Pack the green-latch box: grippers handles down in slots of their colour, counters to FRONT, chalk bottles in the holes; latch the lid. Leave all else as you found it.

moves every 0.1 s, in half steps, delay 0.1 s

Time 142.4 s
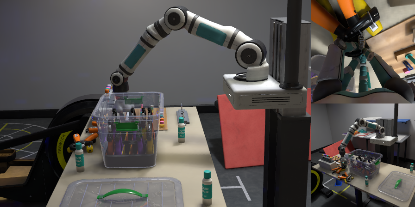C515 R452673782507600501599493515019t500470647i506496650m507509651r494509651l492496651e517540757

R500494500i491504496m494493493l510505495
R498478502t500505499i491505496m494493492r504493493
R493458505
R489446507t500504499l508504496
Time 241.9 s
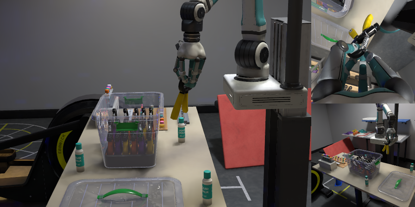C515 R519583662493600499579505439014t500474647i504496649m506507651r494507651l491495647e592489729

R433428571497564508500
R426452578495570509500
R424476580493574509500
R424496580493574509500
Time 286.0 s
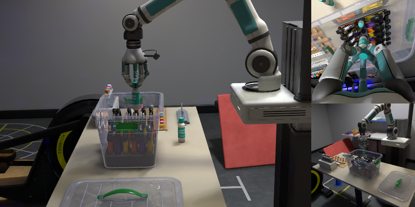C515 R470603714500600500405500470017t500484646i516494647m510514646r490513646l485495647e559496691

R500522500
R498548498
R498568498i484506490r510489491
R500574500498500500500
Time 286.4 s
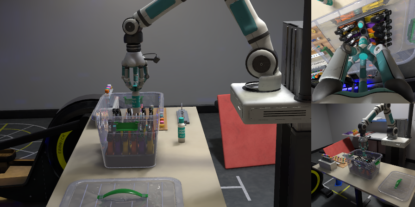C515 R469610714500600500405500470017t500484646i516494647m510514646r490513646l485495647e555498692

R502578500
R502576500500500500500
R502570500
R504562500
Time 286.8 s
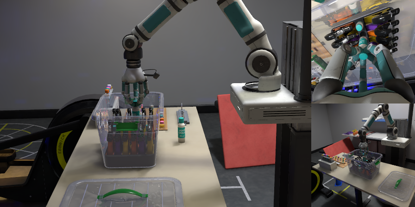C515 R469627713501600500405500470017t500484646i516495646m510514646r490513646l485495646e547503694

R504552502
R502540502
R502522500
hold
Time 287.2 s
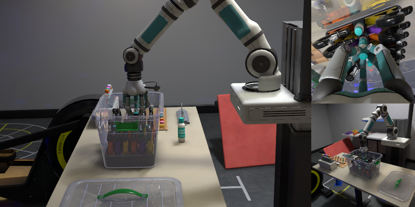C515 R469637714501600500405500470017t500484646i516495646m510514646r490513646l485495646e542506695

hold
hold
R500504502
R498512502
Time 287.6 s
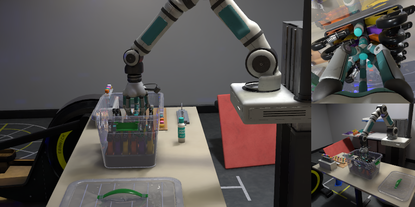C515 R469638714500600500405500470017t500484646i516495646m510514646r490513646l485495646e542507695

R498518502498500500500
R500520502
R502522502
R502520500
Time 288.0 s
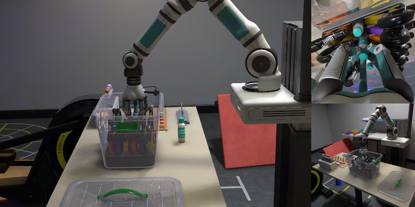C515 R469642714501600499405500470017t500484646i516495646m510514646r490513646l485495646e539509696

R502512500
hold
Ri485506491m492487492
hold
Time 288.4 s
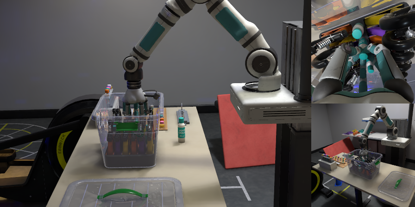C515 R469645714501600499405500470017t500484646i516495646m510514646r490513646l485495646e538510697

Rt500507497i488505494m493490494r507491494l511504494
Rt500502499i496502498m498497498r503497498l504501498
Rt500499500i500500499m500501500r500501500l499500500
Ri500500499
Rt500499500i500500499r500500499
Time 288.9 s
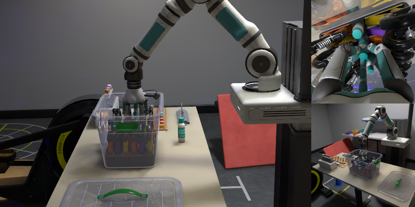C515 R469645714501600499405500470021t500482646i518494647m511516647r489515647l483495647e538510697

Ri501500500m500500499r500500499l499500500
Rt500497500i503499500m502502500r498502500l497499500
Rt500495500i505498500m503504500r497504500l493498500
Ri504499500l495498499
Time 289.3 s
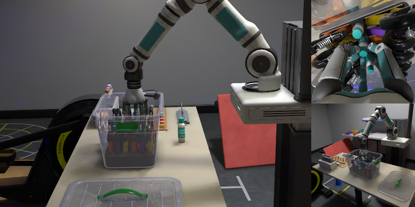C515 R469644714501600499405500470026t500479646i520493646m512517647r488517646l481494647e538510697

hold
Rl499499500
Rt500499500
hold
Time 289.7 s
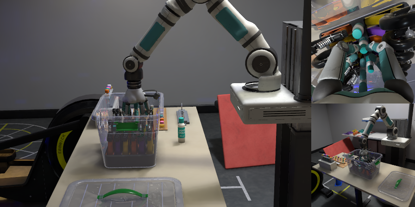C515 R469644714501600499405500470031t500476646i523493647m514520647r486519646l477492646e538510697

hold
hold
hold
hold
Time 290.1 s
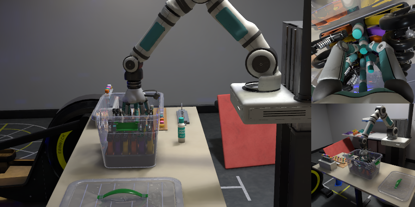C515 R469645714501600499405500470032t500476646i523493647m514520647r486519646l477492647e538510697

hold
R502474500t500498500i502499500m501502500r498502500l498499500
R502450500t500497500i503499500m502502500r498503500l497499500
R502428500
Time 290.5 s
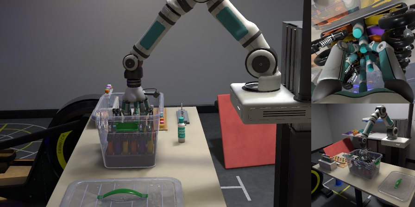C515 R469640714500600499405500470035t500474646i524492647m515521647r485520646l476492647e541507696

R502418500
R504402502
R515398508500500498500
R545422528
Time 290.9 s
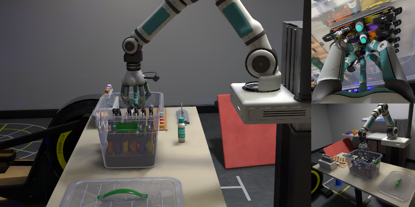C515 R470620714501600499405500470038t500473646i526492647m516522647r484522646l474491647e552500694

R577456547
R596482560500500500500
R601494562
R603498563502498500500
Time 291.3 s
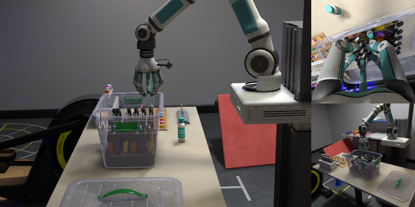C515 R491614728500600499405500470038t500473646i526492647m516522647r484522646l474491647e566494694

R602498561
R602502561
R598512560
R583538550
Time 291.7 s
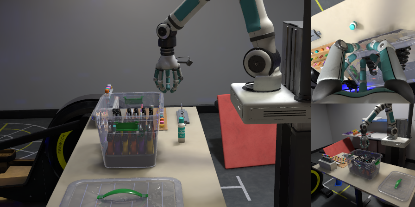C515 R512616740500600500405500469038t500473646i526492647m516522647r484522646l474491647e577491694

R560562537
R534566520
R513554508
R502528502
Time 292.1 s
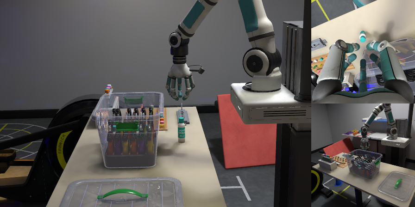C515 R518629744500600500405500469038t500473646i526492647m516522647r484522646l474491647e573493699

R500508500
hold
R502500498
R502504500
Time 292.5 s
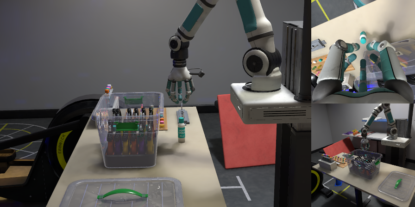C515 R518629744500600500405500469038t500473646i526492647m516522647r484522646l474491647e572493700

R502530500
R504560498
R504580498
R504582500502502502500
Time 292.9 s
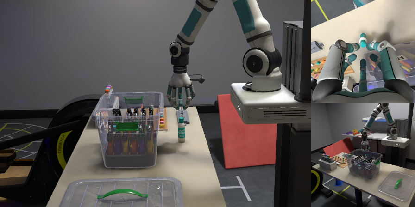C515 R518640744501600500405501469038t500473646i526492647m516522647r484522646l474491647e566497705

R502570500
R502552498
R502526500
R502506500
